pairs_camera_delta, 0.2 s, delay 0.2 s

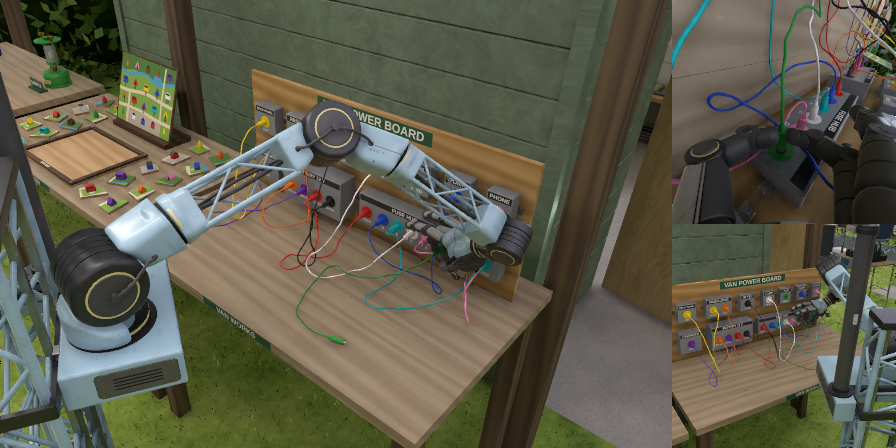R 260 72 1502, -43 12 90, -45 -89 -9, 6, tips 0 -18 158, 30 94 177, 0 11 161, -30 94 176. Base. Camera 985, 1 -84 -54

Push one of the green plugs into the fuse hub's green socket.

position x=+7 y=-4 z=+7 rotation rx=-0.4 ry=-0.2 rz=+0.3 grip=-6 thumb thumb_x=+0 thumb_y=+16 thumb_z=-9 index index_x=+0 index_y=+0 index_z=+0 middle middle_x=+0 middle_y=-25 middle_z=-17 ring ring_x=+0 ring_y=+1 ring_z=+0 | base forward=+0 left=+0 turn_left=+0.0
